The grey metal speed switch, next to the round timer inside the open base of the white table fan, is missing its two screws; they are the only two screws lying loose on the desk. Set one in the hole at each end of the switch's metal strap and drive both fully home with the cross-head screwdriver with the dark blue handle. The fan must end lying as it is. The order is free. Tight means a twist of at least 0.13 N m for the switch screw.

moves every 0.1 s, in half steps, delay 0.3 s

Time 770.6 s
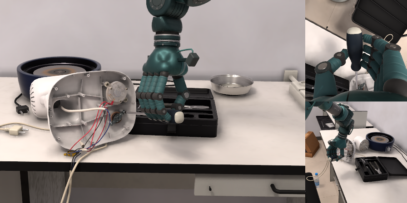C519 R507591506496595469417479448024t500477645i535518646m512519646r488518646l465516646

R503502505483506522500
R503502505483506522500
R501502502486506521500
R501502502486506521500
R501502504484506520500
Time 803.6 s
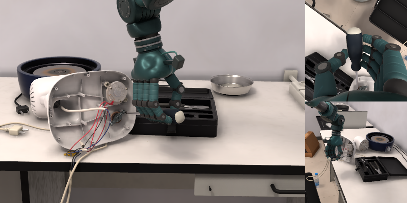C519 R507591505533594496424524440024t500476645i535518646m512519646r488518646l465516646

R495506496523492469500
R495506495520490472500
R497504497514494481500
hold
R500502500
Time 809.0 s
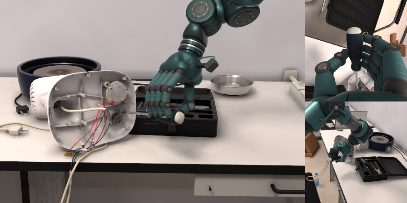C519 R508592507461577450427441466024t500476645i535518646m512519646r488518646l465516646

R501504502485506523500
R501502502486506521500
R501502502484506520500
R501504504484506520500
R501504502486506521500
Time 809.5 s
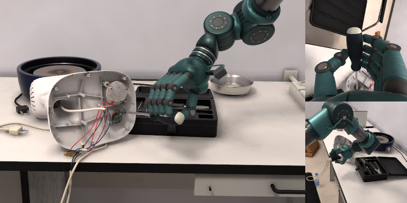C519 R508592507447563443436426477024t500476645i535518646m512519646r488518646l465516646

R501504502486506521500
R501504502486506521500
R501502502490504514500
hold
hold
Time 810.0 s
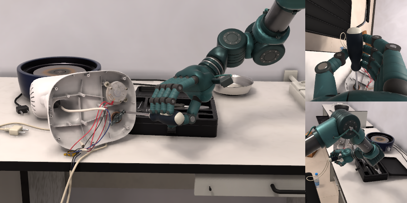C519 R509593507435546440449414490024t500476645i535518646m512519646r488518646l465516646

hold
R500500500
R501500496
R502498494
Rr500490497
R501498498507496490500
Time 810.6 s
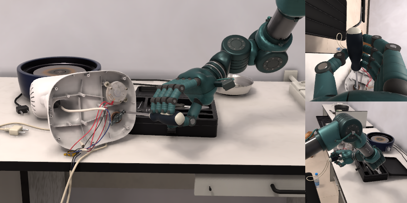C519 R509593507433543439451413492024t500476645i535518646m512519646r488518646l465516647

R499496498517494478500
R497494497522492473500
R496494499521492470500
R496494499521492470500
R496494499521492470500
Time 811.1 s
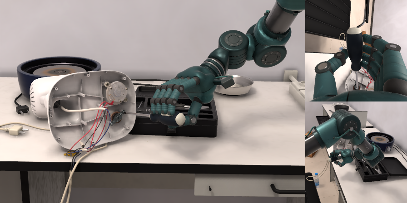C519 R509593506439554441443419484024t500476645i535518646m512519646r488518646l465516647

R496494499522492473500
R494494498522492473500
R494494498521490470500
R494496498521490470500
R494496498523492471500
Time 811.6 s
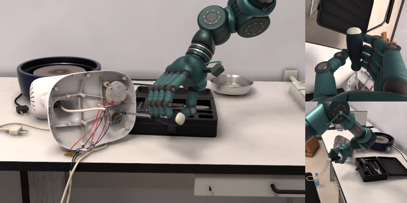C519 R509592506460576449427440467024t500476645i535518646m512519646r488518646l465516647

R497496497523492471500
R495496496521492470500
R495498496521492470500
R493498496523490471500
R495498496523490471500
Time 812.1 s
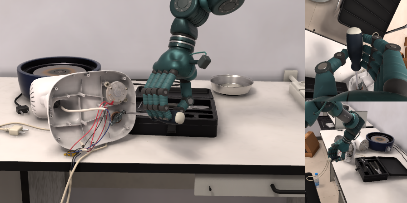C519 R508591506485592463418468452024t500476645i535518646m512519646r488518646l465516647

R495500496523492471500
R495500496523492471500
R493500496521492470500
R493500496521490470500
R495502496523490471500
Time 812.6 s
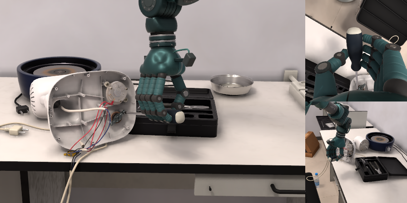C519 R507591506515597482418502442024t500476645i535518646m512519646r488518646l465516647

R495502495523490469500
R495504496521492469500
R493504496521492470500m500488496l500489495
R495504496523492471500
R495504495521490470500
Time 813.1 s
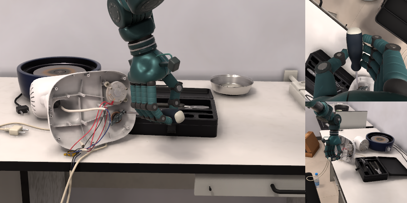C519 R507591505540592501427533439024t500477645i535518646m512519646r488518646l465516647

R497504497514494481500
hold
hold
R500502500
R500500500501500498500
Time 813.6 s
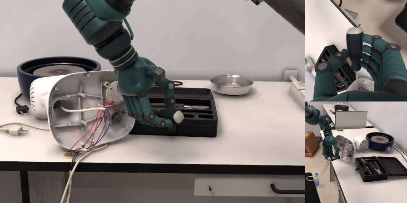C519 R506591505555582515438552442024t500477645i535518646m512519646r488518646l465516646

R500500500
hold
hold
hold
R499502502
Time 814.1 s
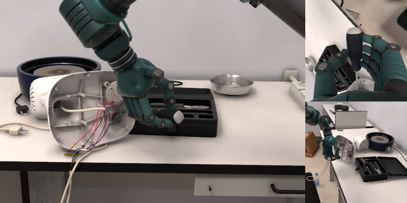C519 R506592504556581516439553442024t500477645i535518646m512519646r488518646l465516646

R499502504
hold
R499500502
R499500502
hold
hold
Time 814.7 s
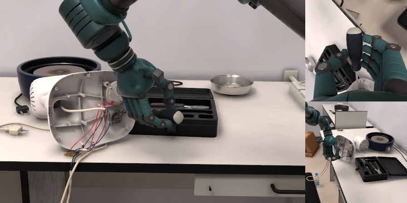C519 R506592505556581516439553442024t500477645i535518646m512519646r488518646l465516646

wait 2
R499500502
hold
R499500502
R499498502497500503500
R499498502495502509500
R499498504492504512500
R499498504490504514500
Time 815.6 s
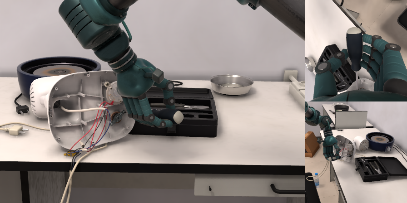C519 R506592506555582514438552441024t500477645i535518646m512519646r488518646l465516646

R501498504489504516500
R501498504489504516500
R501498504489504518500
R501498504486506521500
R501498504485506523500
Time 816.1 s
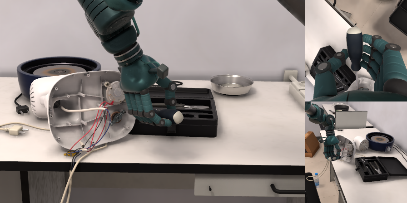C519 R506592506546588507431540440024t500477645i535518646m512519646r488518646l465516646

R501498504483506522500
R501498504484506520500
R502498507486506521500m500487496l500490497
R503498505485506523500
R503498505485506523500
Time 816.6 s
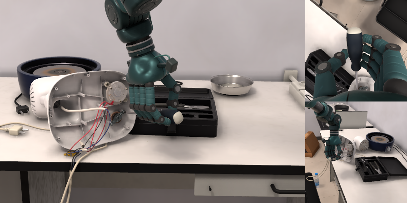C519 R506592506531595493423520440024t500477645i535518646m512519646r488518646l465516646

R503498505485506523500
R503500505484506520500
R503500505484506520500
R503500505486506521500
R503498505485506523500
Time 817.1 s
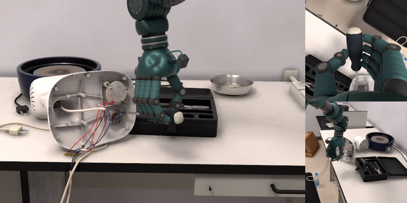C519 R507592506512597480418499443024t500477645i535519646m512519646r488518646l465516646

R501500504483506522500
R503500505484506520500
R503500505486506521500
R503500505485506523500
R503502505483506522500
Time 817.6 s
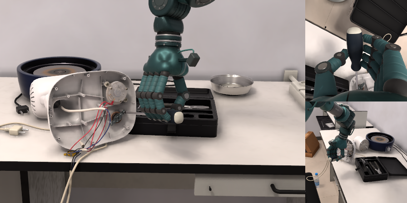C519 R507592507494595468417478449024t500477645i535519646m512519646r488518646l465516646

R503502505483506522500
R501502504486506521500
R501502504486506521500
R501502502486506521500
R503502505483506522500
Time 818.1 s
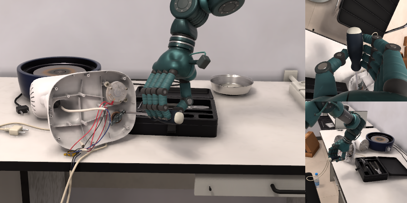C519 R508592507474586456421455458024t500477645i535519646m512520646r488518646l465516646

R503502505483506522500
R503504503486506521500
R501504502486506521500
R501502502485506523500
R501502502483506522500
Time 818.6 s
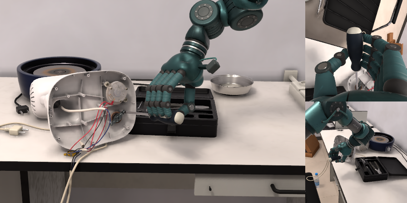C519 R508592507458574448429437469024t500477645i535519646m512519646r488518646l465516646

R501502504484506520500
R501504502486506521500
R501504502486506521500
R501504502485506523500
R501504502486506521500
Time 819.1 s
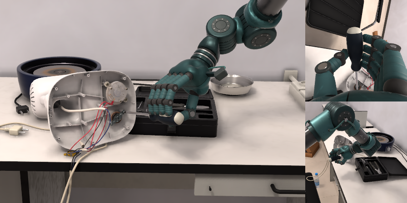C519 R508592507444560443439424480024t500477645i535519646m512519646r488518646l465516646

R501504502486506519500
R501502502490504514500
hold
R498500501
hold
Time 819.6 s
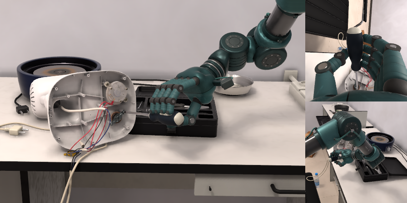C519 R509593507433543440451413492024t500477645i535519646m512519646r488518646l465516647

hold
R500500500
R501500496
R502498494
R501498496501498498500
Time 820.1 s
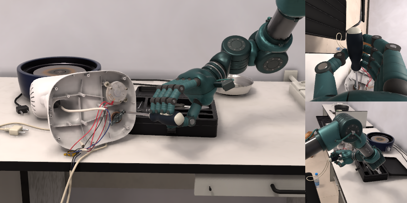C519 R509593507433543440452413492024t500477645i535519646m512519646r488518646l465516647

R501498498508496488500
R497496497517494478500
R497494497520492472500
R498494499520492472500
R496494499520490472500
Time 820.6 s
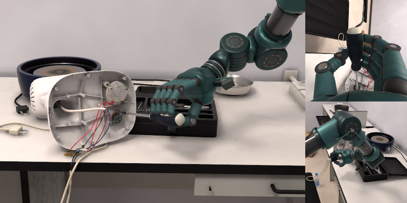C519 R509593506438551441445418486024t500477645i535519646m512519646r488518646l465516647

R496494499523490471500
R496496499523492471500
R496494499521492470500
R494494498521492470500
R494496498523492471500
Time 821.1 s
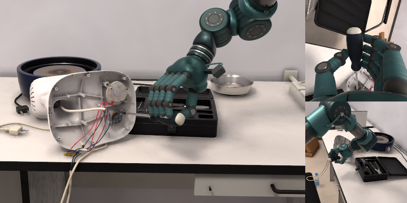C519 R509592506461577449427440467024t500477645i535519646m512519646r488518646l465516647

R495496496523492471500
R497496497521492470500
R495496496521492470500
R495498496522490473500
R495498496523490471500
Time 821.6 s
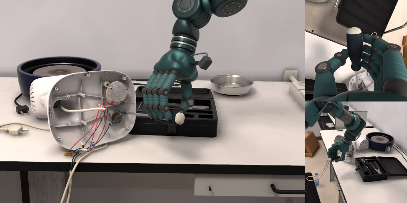C519 R508592506483591461419465454024t500477645i535519646m512519646r488518646l465516647

R495498496523492471500
R493500496521492470500
R495500496521492470500
R495500496523490471500
R495500496523490471500
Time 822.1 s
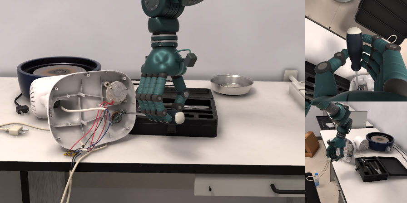C519 R507591506509597478417495444024t500477645i535519646m512519646r488518646l465516647

R495502496523490471500
R493504496521492470500
R493504496521492469500
R495504496521490469500
R495504496523490471500
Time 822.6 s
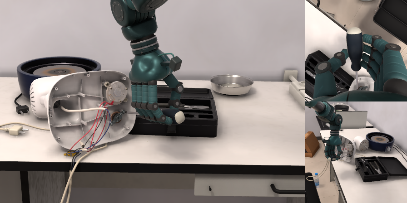C519 R507591505535594497425526440024t500477645i535519646m512519646r488518646l465516647

R497504497520492472500
R499504498514494481500m500486494r500489496
hold
hold
R500500500501500498500
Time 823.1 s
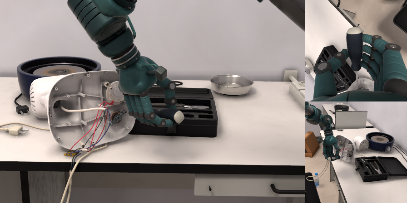C519 R506592505555583515438552441024t500477645i535518646m512519646r488518646l465516647

hold
hold
hold
R498500501
R497498503
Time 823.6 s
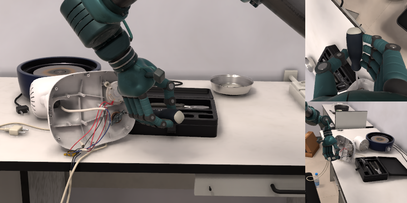C519 R506592505556582515439553441024t500477645i535518646m512519645r488518646l465516647

R497498503
hold
R499500502
R499500502
hold
hold
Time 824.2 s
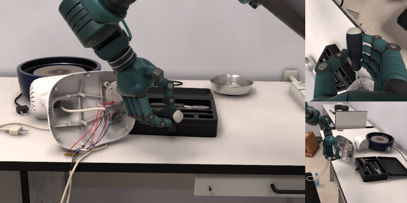C519 R506592505556582515439553441024t500477645i535518646m512519645r488518646l465516647

R499500502
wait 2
R498500501
R499500502499500504500
R499498502495502509500
R501498504492504512500
R501498504490504514500
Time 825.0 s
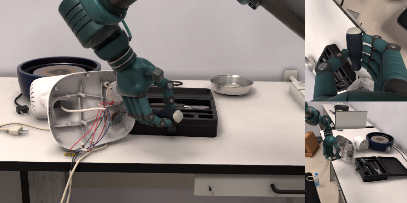C519 R505592505556582515439553441024t500477645i535518646m512519646r488518646l465516647

R501498504490504514500
R501498504489504516500
R501498504486506519500
R501496504486506521500
R503496505486506521500
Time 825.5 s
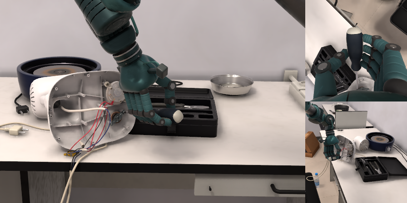C519 R506592506547588508432542440024t500477645i535518646m512519646r488518646l465516647

R501498504486506521500
R503498505485506523500
R503498505485506523500
R503498505483506522500
R503498505484506520500
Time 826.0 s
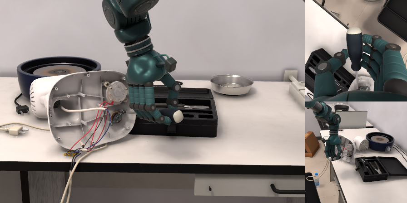C519 R506591506532595495423523440024t500477645i535518646m512519646r488518646l465516647

R503500505486506521500
R503500505486506521500
R503500505483506522500
R503500505483506522500
R503500505485506523500
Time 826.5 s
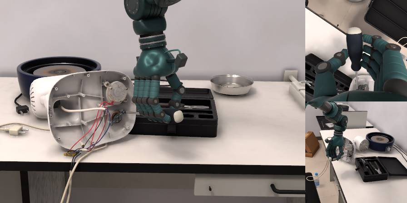C519 R507591506515597482418501442024t500477645i535518646m512519646r488518646l465516647

R503500505486506521500
R503500505484506520500
R503500505483506522500
R503500505485506523500
R503502505485506523500m500487496l500489496
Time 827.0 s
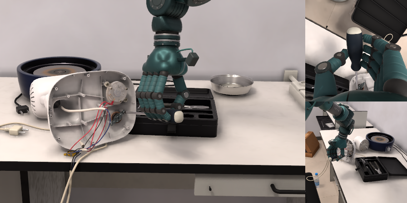C519 R507591507496595469417480448024t500477645i535518646m512519646r488518646l465516647

R503502505486506521500
R503502505484506520500
R503502505484506520500
R503502505485506523500
R503502505485506523500
